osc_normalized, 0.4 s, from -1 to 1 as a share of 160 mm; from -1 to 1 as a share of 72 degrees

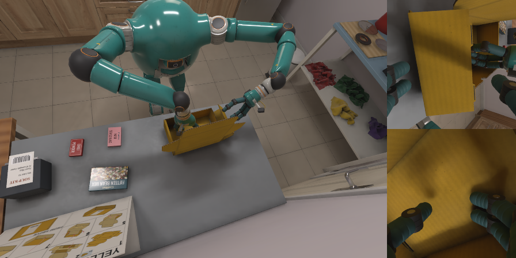R 518 -34 26, 13 22 -97, -51 -82 -25, 44, tips 0 -32 146, 12 29 146, -12 30 146. L 514 159 106, 15 -78 -61, -13 -63 77, 95, tips 0 56 145, 12 -56 147, -12 -56 146. Base. Camera 810 -226 798, -35 26 -90, 31 94 15

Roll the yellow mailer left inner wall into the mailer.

[0.000, 0.000, 0.000, 0.000, 0.000, 0.000, 0.15, 0.000, 0.000, 0.000, 0.000, 0.008, 0.002, 0.000, 0.003, 0.007, -0.004, -0.005, -0.009, 0.000, 0.000, 0.000, -0.51, 0.000, 0.000, 0.000, 0.000, 0.000, 0.000, 0.000, 0.000, 0.000, 0.000, 0.000, 0.000]
